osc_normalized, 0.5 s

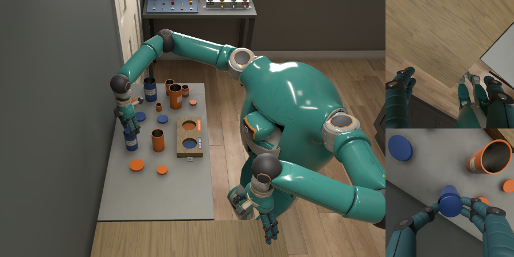R 488 -387 108, -1 1 -100, -10 99 1, 36, tips 0 -26 145, 12 27 146, -12 27 147. L 420 255 228, 0 0 -100, 0 -100 0, 126, tips 0 75 145, 12 -74 147, -12 -74 147. Base. Camera 877 561 1119, -42 -56 -71, -81 59 1

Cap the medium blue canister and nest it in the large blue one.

[0.000, 0.000, -0.003, 0.000, 0.000, 0.000, 0.22, 0.000, -0.075, 0.008, 0.000, 0.056, 0.005, 0.000, 0.066, 0.005, 0.000, 0.000, 0.000, 0.000, 0.000, 0.000, -1.00, 0.000, 0.000, 0.000, 0.000, 0.000, 0.000, 0.000, 0.000, 0.000, 0.000, 0.000, 0.000]
